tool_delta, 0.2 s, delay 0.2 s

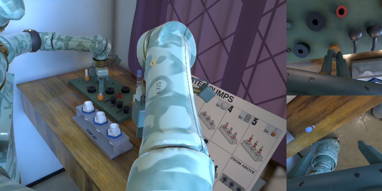R 46 331 359, 0 100 0, 39 0 -92, 110. L -152 541 970, 0 100 0, 34 0 -94, 11. Base. Camera 614, 4 50 87, 100 -8 0

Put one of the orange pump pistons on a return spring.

L499519453500500500489 B500500500
